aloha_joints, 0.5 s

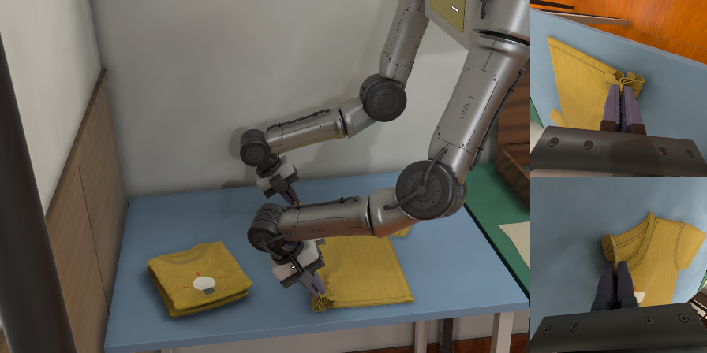R joints 15 -6 6 63 -9 -108 88, 388 -203 50, -51 0 -86, -86 0 51, 4. L joints 23 15 -42 63 41 -100 -62, 388 178 51, -50 0 -87, 87 0 -50, 4. Torso joints 555. Base. Camera 544 1344 907, -5 -89 -45, -99 9 -7
[0.394, 0.260, -0.733, 1.099, 0.712, -1.739, -1.089, 0.04, 0.258, -0.112, 0.098, 1.100, -0.155, -1.881, 1.531, 0.04, 0.555, 0.000, 0.000, 0.000]

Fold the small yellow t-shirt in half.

[0.489, 0.173, -0.747, 0.808, 0.719, -1.680, -1.196, 0.02, 0.387, -0.095, 0.114, 0.808, -0.149, -1.791, 1.552, 0.01, 0.555, 0.000, 0.000, 0.000]
